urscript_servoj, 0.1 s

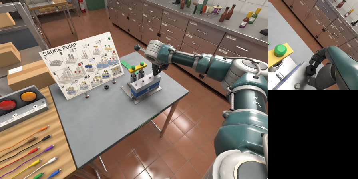R joints 77 60 -84 93 47 -88 95, 590 -376 987, 0 1 -100, 51 -86 -1, 30, tips 13 25 124, 24 71 125, 6 69 125, -10 41 60, -22 40 54. Torso joints 753. Base. Head -23 49. Camera 126 -35 1472, 61 -26 -75, -39 -92 0
servoj([1.3491, 1.0454, -1.4661, 1.6213, 0.8199, -1.5280, 1.6563])
rq_move(176)
set_thumb([0.013, 0.025, 0.124])
set_index([0.024, 0.071, 0.125])
set_middle([0.006, 0.069, 0.125])
set_ring([-0.010, 0.041, 0.060])
set_little([-0.022, 0.040, 0.054])
set_torso([0.753])
set_base([0.000, 0.000, 0.0000])
set_head([-0.4010, 0.8497])

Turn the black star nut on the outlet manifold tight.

servoj([1.3349, 1.1815, -1.4713, 1.6895, 0.8779, -1.1730, 1.2135])
rq_move(178)
set_index([0.024, 0.069, 0.125])
set_little([-0.021, 0.040, 0.054])
set_torso([0.755])
set_base([0.000, 0.000, 0.0001])
set_head([-0.4012, 0.8487])
